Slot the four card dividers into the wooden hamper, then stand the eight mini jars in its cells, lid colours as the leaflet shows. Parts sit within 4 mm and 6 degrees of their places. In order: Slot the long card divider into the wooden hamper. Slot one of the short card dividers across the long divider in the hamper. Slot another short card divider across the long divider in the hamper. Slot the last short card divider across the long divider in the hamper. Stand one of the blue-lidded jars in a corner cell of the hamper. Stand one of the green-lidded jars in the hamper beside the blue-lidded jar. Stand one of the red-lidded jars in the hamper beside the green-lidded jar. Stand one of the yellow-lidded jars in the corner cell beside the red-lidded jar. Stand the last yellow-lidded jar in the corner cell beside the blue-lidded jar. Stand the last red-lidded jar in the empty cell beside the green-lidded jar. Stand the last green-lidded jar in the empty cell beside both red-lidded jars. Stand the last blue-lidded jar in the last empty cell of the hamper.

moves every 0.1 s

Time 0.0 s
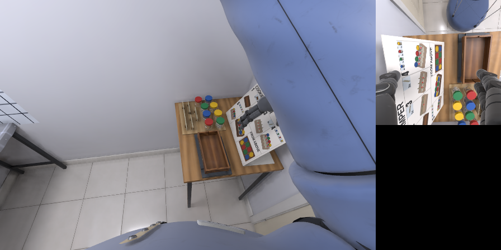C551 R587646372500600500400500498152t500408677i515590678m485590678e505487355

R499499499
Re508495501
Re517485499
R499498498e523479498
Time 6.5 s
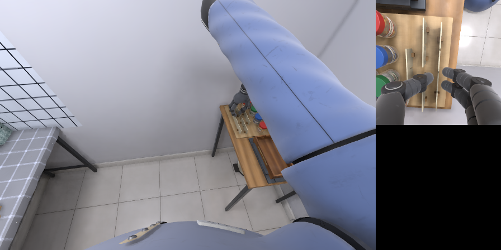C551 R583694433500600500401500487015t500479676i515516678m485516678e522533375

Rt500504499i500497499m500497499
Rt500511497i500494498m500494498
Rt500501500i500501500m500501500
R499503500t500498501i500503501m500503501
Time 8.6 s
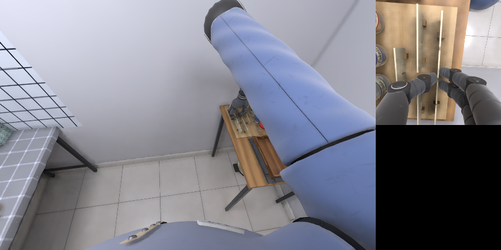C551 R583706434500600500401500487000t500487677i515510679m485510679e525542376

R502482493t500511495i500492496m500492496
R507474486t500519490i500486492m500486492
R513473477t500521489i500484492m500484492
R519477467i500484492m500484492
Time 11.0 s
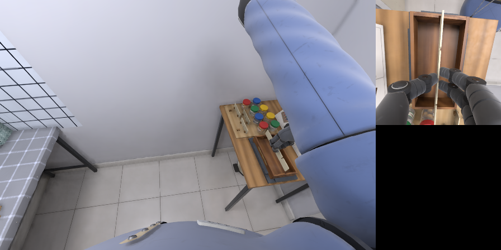C551 R625691364495600499401495487000t500489676i515509677m485508678e548532379

R500500494500499500500
R500500491
R500501493e503510501
R500502496e499516501
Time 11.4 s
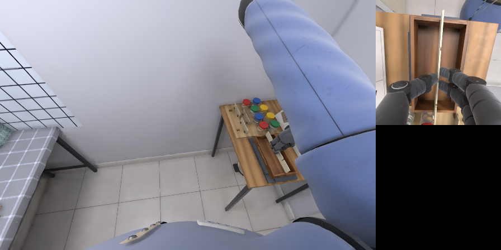C551 R625692362495600499401495486000t500489676i515509677m485508678e548534380

R499503498e496519501
R498503499e495517501
R498502500e497510501
R498500501501500500500e502507500
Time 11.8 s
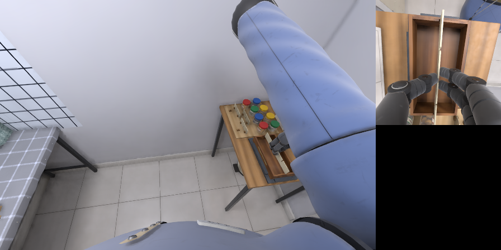C551 R625695362495600499401495486000t500489676i515508677m485508678e545540380

R500499501
R501499499
R501498498
R500500496
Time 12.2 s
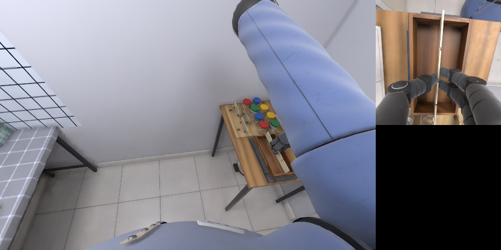C551 R625693362495600499401495486000t500489676i515509677m485508678e545539380

R499499496
R498499497
R498501499
R499503500
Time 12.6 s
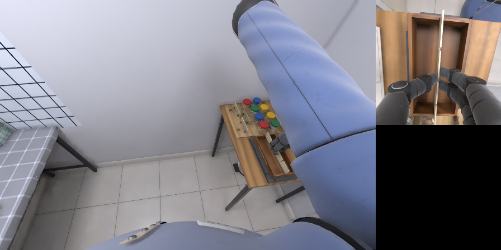C551 R625694362495600500401495486000t500489676i515508677m485508678e545539380

R500507499
R499510499
R499512499
R499512499
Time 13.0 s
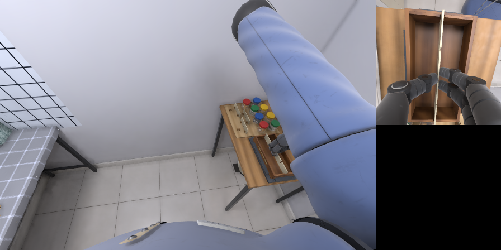C551 R625699362495600499401495486000t500489676i515508677m485508678e546543380

R499510499
R499507499
R499503499
R499500499
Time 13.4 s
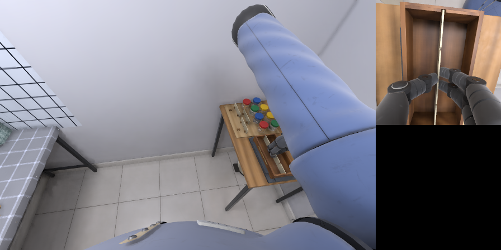C551 R625702362495600499401495486000t500489675i515508677m485508678e547546380

hold
hold
Rt500510496i500492497m500492497
Rt500499500i500499500m500499500
Rt500498500i500501500m500501500
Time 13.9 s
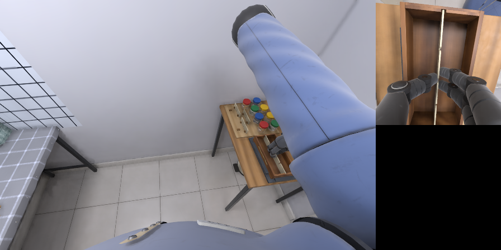C551 R625702362495600500401495486000t500488676i515509678m485509678e547546380

Rt500497500i500503500m500503500
Rt500497500i500504500m500504500
Rt500496500i500506500m500507500
Rt500496500i500505500
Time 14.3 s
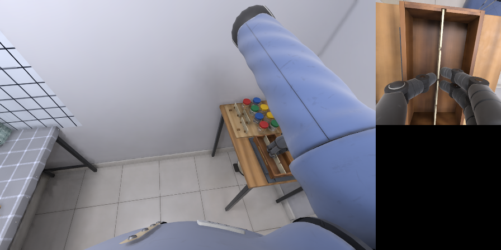C551 R625703362495600499401495486008t500484676i515514678m485514678e547547380

hold
hold
Ri500501500
R499492500
R498481501
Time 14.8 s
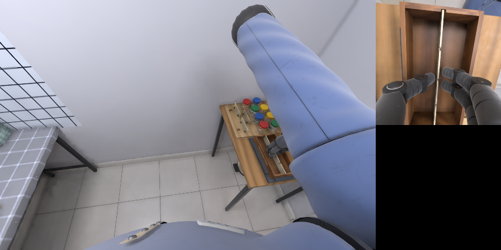C551 R625702362495600500401495486013t500482676i515516678m485517678e546546380

R494473506
R488469515t500500501
R483473526500500499500
R479481534500500498500
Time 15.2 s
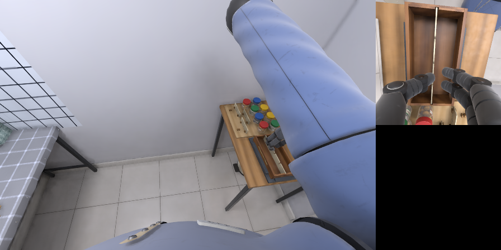C551 R621690369495600500401495486013t500481677i515517678m485517678e538536379

R476491538
R475497540500500499500e480496496
R475500540500501498500e482499496
R475502540500501498500e481501496
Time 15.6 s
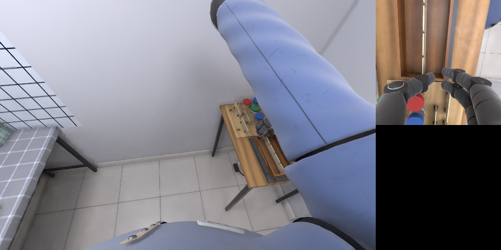C551 R611688387498600499401498486013t500482677i515517678m485517678e527532376

R475503539500500498500e486504497
R476504538
R477506535501500499500
R481507529501500499500
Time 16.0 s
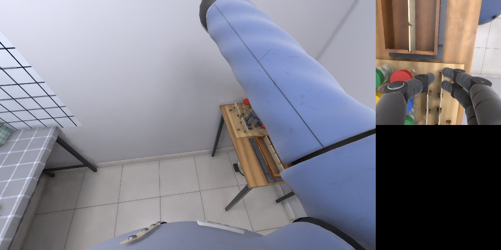C551 R602691402500600499401499487013t500482677i515517678m485517678e521534375

R487505519
R494501507
hold
hold
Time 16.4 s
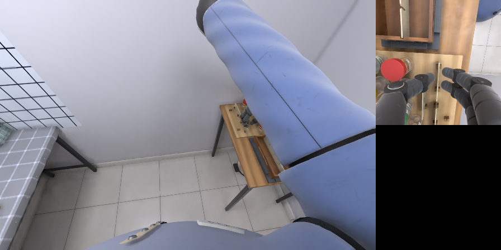C551 R597693409500600499401500487013t500482677i515517678m485517678e520535374

R499498499
hold
hold
R499498499
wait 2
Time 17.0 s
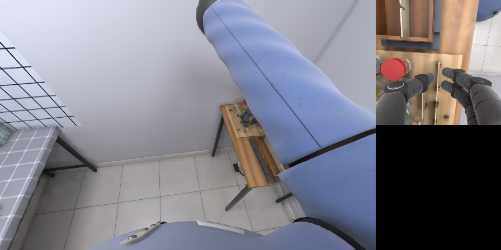C551 R597693409500600500401500487013t500482677i515517678m485517678e519535374

R498507500
R498517501
R499521501
R499520500
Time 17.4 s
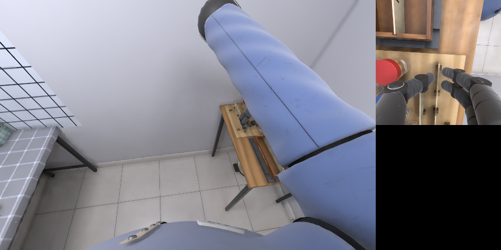C551 R597701410500600499401500487013t500482677i515517678m485517678e521540375

R499515499
R499510499
R498504499
R498500499
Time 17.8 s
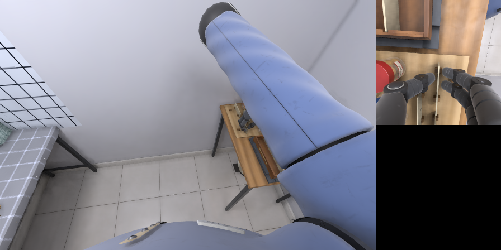C551 R597705410500600499401500487013t500482677i515517678m485517678e522544376

R499498499
hold
Rt500505500i500497500m500496500
Rt500506500i500496500m500495500
Rt500506500m500495500
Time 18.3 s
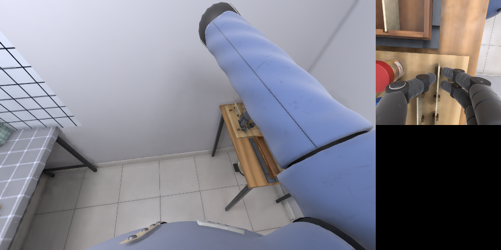C551 R597705410500600499401500487007t500485677i515515678m485514678e522544376

Rt500506500i500496500m500495500
Rt500505500i500496500m500495500
Rt500501500i500496501m500499500
R499496499t500505498i500498499m500497499
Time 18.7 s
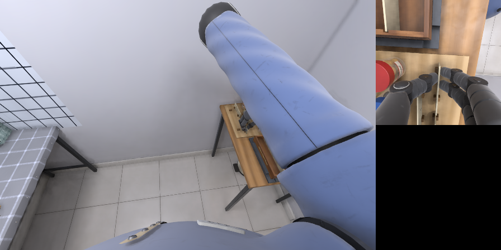C551 R597705410500600500401500487000t500489678i515512678m485511679e522544376

R501486496500499500500t500513493i500492496m500490495
R503474493500497500500t500521489i500487493m500484493
R507470486500491500500t500522488i500484493m500482492
R512473478500485501500m500483492
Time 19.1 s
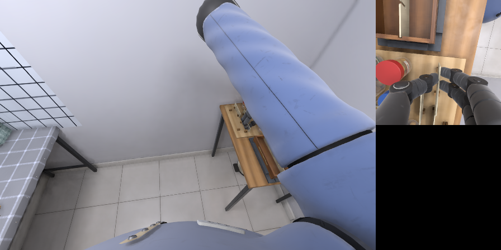C551 R598696407500600500402500480000t500491676i515511677m485510678e519538375

R515478475499482501500e506493501
R515485474499482501500i500485493e508499502
R515490475499482502500
R514492475499482502500
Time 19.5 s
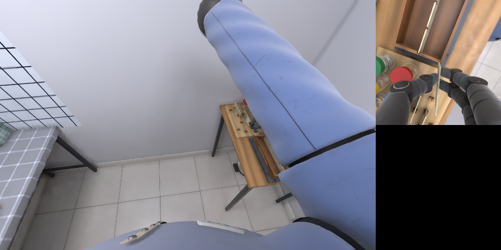C551 R605689396498600499412498453000t500491676i515511677m485510678e521536375

R514493474499481501500
R514494475499481501500
R513495476499482501500
R513496477500482501500
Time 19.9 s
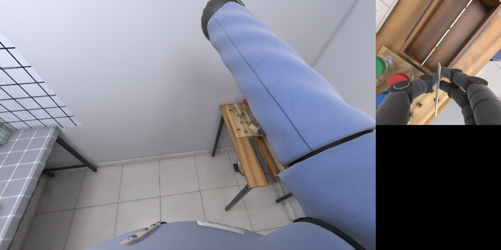C551 R612687385497600497429496430000t500491676i515511677m485510678e523539376

R513497476500482502500
R514497476500482502500
R514497476500482502500e516508504
R513497476500482502500e516507504
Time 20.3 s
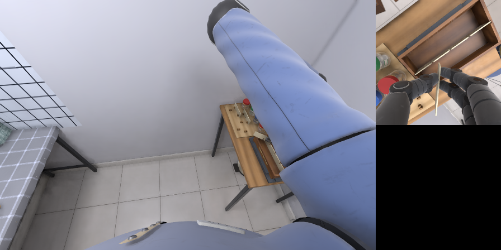C551 R618686375495600496452495413000t500491676i515511677m485510678e528542377

R513496475500482502500e515507504
R514496475500482502500
R514499474500482502500
R516500474500482502500
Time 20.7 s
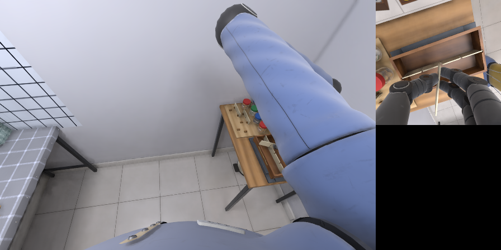C551 R624685366494600495475494403000t500491676i515511677m485510678e535546379

R516502473500482502500
R516505472501482502500
R516508471501483502500
R514509474500485502500
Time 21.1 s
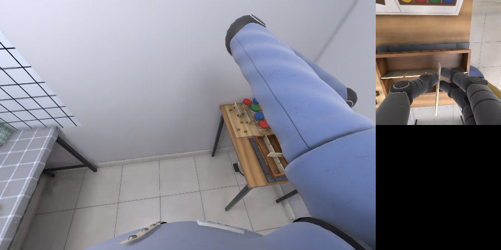C551 R631687354492600494503494400000t500491676i515511677m485510678e544553380

R508505484500491501500
R502500495
hold
hold
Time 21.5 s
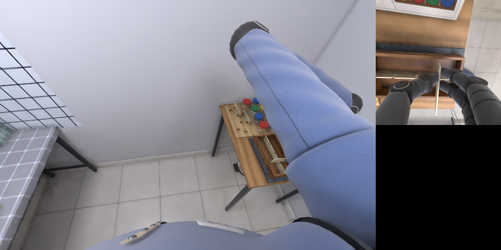C551 R635690348492599493514494401000t500491676i515511677m485510678e547556380

R499502499500499499500
R500505499
R500505499499499499500
R500504498
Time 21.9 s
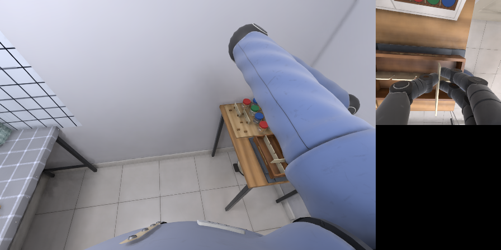C551 R635692348493599492515493401000t500491676i515511677m485510678e546558380

R501502499
R502501499501500499500
R500501499501500496500
R497502498501500493500
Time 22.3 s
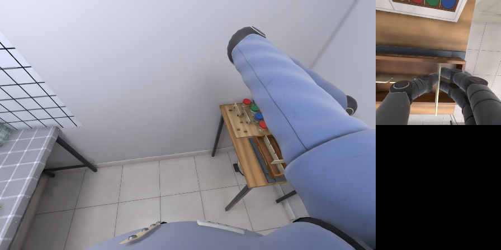C551 R636694348495600492515493401000t500491676i515511677m485510678e544560380

R495503499501500494500t500520490i500484492e481504498
R496505499e493505499
R498508499500500499500
R499511499
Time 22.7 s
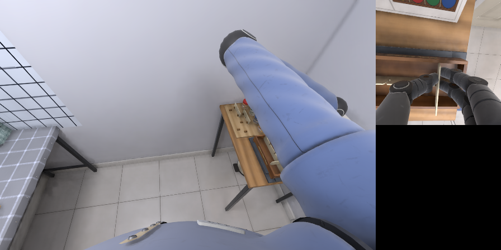C551 R635696348501600493515493401000t500491676i515510677m485510678e539562379

R499511499
R499510499
R498508499
R499506499
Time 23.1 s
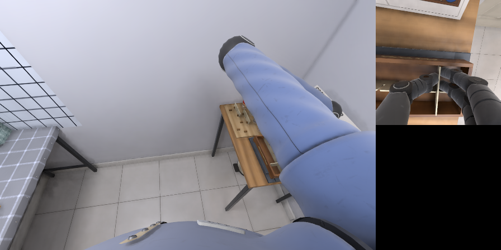C551 R635701348501600493515493401000t500491676i515510677m485510678e539566378

R499503499
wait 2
Rt500515493i500488495m500487495
Rt500505498i500496499m500496499
Rt500499500i500501500m500501500
Rt500498500i500502500m500502500
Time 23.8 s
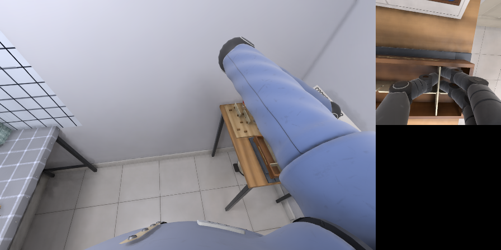C551 R635702348501600493515493401000t500489676i515512677m485511678e540567379

Rt500497500i500503500m500503500
Rt500496500i500504500m500504500
Rt500493500i500506500m500505500
Ri500503500m500503500
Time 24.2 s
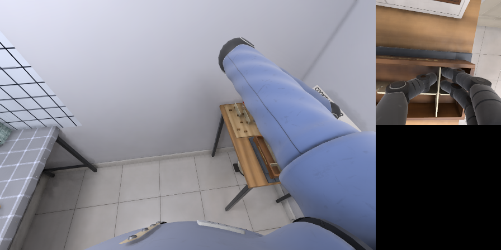C551 R635703348501600493515493401010t500484676i515517677m485516678e539567378

Rm500502500
Rt500499500i500500501
R499497499
R499486499
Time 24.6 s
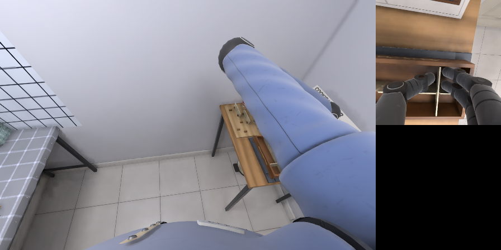C551 R635702348501600493515493401013t500481676i515517678m485517678e539567378

R498474502500502500500
R492471514500508499500
R486475527500513499500e487473500
R483485536500516499500e487478499
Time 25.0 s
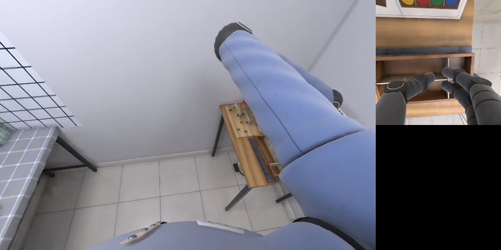C551 R631691357501600493500493400013t500482676i515517678m485517678e534557379

R482494540500517499500e487486498
R482498539500517499500e488489498
R482499537501517499500e492489499
R483500534501518499500
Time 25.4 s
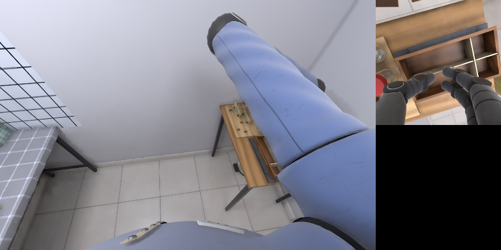C551 R624691372500600493477494403013t500482676i515517678m485517678e528550377

R484498534501518499500
R483499534501517499500
R484499533501517499500
R484499533501517499500
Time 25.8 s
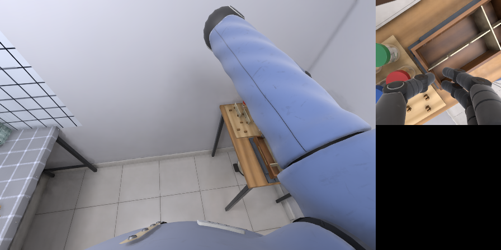C551 R617692390500600494448495415013t500482676i515517678m485517678e525546377

R484499532501518499500e502492500
R485498532502518499500e505490501
R485498532502517499500
R484498533502517499500
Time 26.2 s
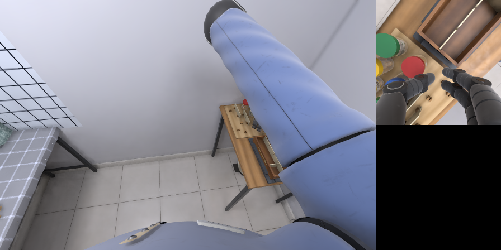C551 R610693405500600496427497432013t500482676i515517678m485517678e525542377

R483501532501517499500
R484498534502517499500
R484499534502518499500
R483499535502518499500
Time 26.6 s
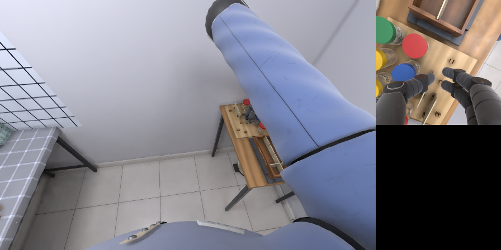C551 R603693421501600497411499455013t500482676i515517678m485517678e526540377

R482499537502517499500
R481499539502517499500
R481499540502516500500e517499503
R483498536502514500500e515505503
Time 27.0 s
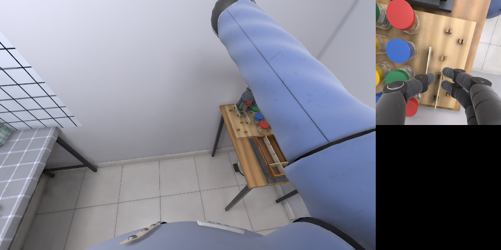C551 R595693439501600499402501479013t500482676i515517678m485517678e530537377

R486498529502511499500e505514502
R490498516501506499500e500516501
R496499504501502500500
R499499498
